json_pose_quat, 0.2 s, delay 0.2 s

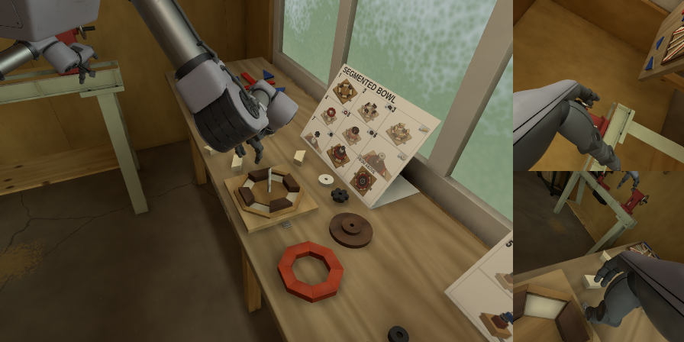R 265 -357 857, 0 0 -100, 34 94 0, 47, tips 14 16 124, 23 77 125, 5 78 125, -11 40 65, -27 39 57. L 398 338 1004, 36 52 -77, -87 -11 -48, 96, tips 15 12 123, 26 -105 124, 5 -106 125, -16 -106 122, -40 -102 103. Base. Camera -474 -651 1461, 72 26 -64, 34 -94 -1
{"right": {"position": [0.265, -0.357, 0.857], "rotation": [0.003, 0.172, 0.985, -0.002], "gripper": 0.047, "thumb": [0.014, 0.016, 0.124], "index": [0.023, 0.077, 0.125], "middle": [0.005, 0.078, 0.125], "ring": [-0.011, 0.040, 0.065], "little": [-0.027, 0.039, 0.057]}, "left": {"position": [0.398, 0.338, 1.004], "rotation": [0.336, -0.744, 0.577, 0.016], "gripper": 0.096, "thumb": [0.015, 0.012, 0.123], "index": [0.026, -0.105, 0.124], "middle": [0.005, -0.106, 0.125], "ring": [-0.016, -0.106, 0.122], "little": [-0.040, -0.102, 0.103]}, "base": [0.000, 0.000, 0.000]}

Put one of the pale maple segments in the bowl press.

{"right": {"position": [0.292, -0.306, 0.860], "rotation": [0.000, -0.106, 0.994, -0.001], "thumb": [0.014, 0.015, 0.124], "middle": [0.005, 0.077, 0.125], "ring": [-0.012, 0.040, 0.065], "little": [-0.027, 0.038, 0.059]}, "left": {"rotation": [0.335, -0.744, 0.578, 0.015]}}
